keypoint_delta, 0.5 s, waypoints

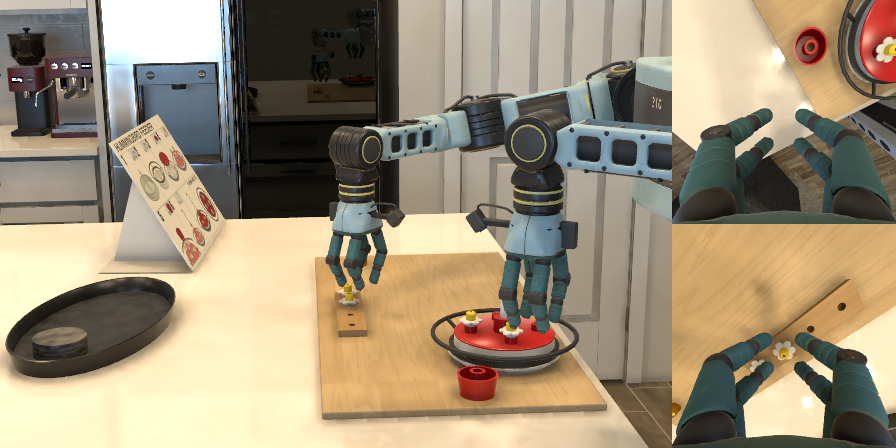R 27 489 1616, 0 100 0, -61 0 -80, 23, tips 19 -20 131, 19 20 131, -19 19 131, -19 -20 131. L 240 412 1186, 0 100 0, 51 0 86, 23, tips 19 19 131, 19 -20 131, -19 -20 131, -19 19 131. Base. Camera 567, 0 24 97, 100 2 0

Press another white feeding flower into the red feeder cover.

R499524500498501497503501504t500503500i500497500m500497500r500503500 L500500500498500496502500504t500501500i500500500m500500500r500500500 B500500500
